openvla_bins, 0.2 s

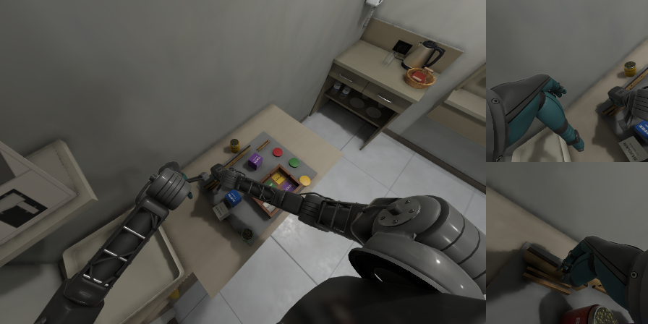R -135 85 951, -5 42 91, -59 -74 31, 4, tips 15 37 125, 24 55 126, 6 55 126, -10 40 66. L -210 69 611, 0 48 88, 55 73 -40, 96, tips 15 12 123, 21 -106 124, 4 -106 125, -13 -107 122. Base. Camera 927, 0 -47 -88

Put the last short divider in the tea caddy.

128 128 128 128 128 128 0 130 138 125 127 124 127 127 124 127 128 128 126 128 128 128 128 128 128 255 128 128 128 128 128 128 128 128 128 128 128 128 128 128 128
